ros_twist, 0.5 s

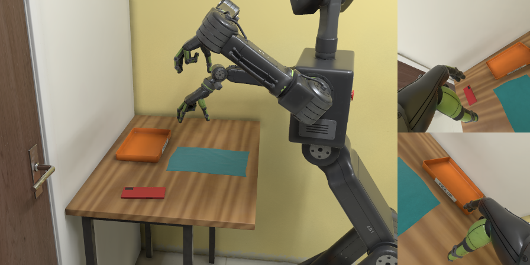R 545 -309 92, 0 1 -100, 90 43 0, 96, tips 15 -12 123, 23 106 124, 6 106 125, -10 40 67, -22 39 60. L 444 -5 396, -1 0 -100, -97 -25 1, 84, tips 15 2 125, 24 -96 125, 6 -99 125, -10 -40 66, -22 -39 59. Base. Camera -39 1510 821, 27 -88 -38, -95 -30 0

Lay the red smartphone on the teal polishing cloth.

right_twist: {linear: {x: 0.000, y: 0.000, z: 0.000}, angular: {x: 0.00, y: 0.00, z: 0.00}}
right_gripper: {position: 0.096}
right_thumb: {thumb_x: 0.000, thumb_y: 0.000, thumb_z: 0.000}
right_index: {index_x: 0.000, index_y: 0.000, index_z: 0.000}
right_middle: {middle_x: 0.000, middle_y: 0.000, middle_z: 0.000}
right_ring: {ring_x: 0.000, ring_y: 0.000, ring_z: 0.000}
right_little: {little_x: 0.000, little_y: 0.000, little_z: 0.000}
left_twist: {linear: {x: 0.050, y: 0.083, z: -0.137}, angular: {x: 0.00, y: -0.01, z: 0.67}}
left_gripper: {position: 0.088}
left_thumb: {thumb_x: 0.000, thumb_y: 0.001, thumb_z: -0.001}
left_index: {index_x: -0.002, index_y: 0.000, index_z: 0.000}
left_middle: {middle_x: 0.000, middle_y: 0.001, middle_z: 0.000}
left_ring: {ring_x: 0.000, ring_y: 0.000, ring_z: 0.000}
left_little: {little_x: 0.002, little_y: 0.000, little_z: 0.002}
cmd_vel: {linear: {x: 0.000, y: 0.000}, angular: {z: 0.000}}
